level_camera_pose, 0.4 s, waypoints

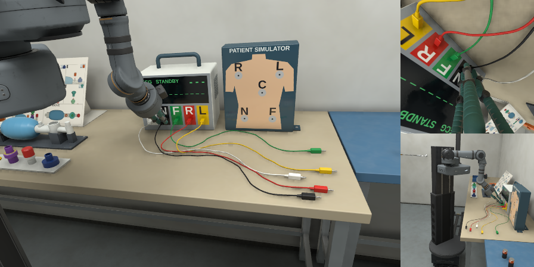R -174 372 934, 14 69 71, -13 72 -68, 15. Base. Camera 432, -4 43 90, 100 8 0
R456593483514569571487572432015 B500500500

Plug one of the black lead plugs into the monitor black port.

R457593484514569571488572432000
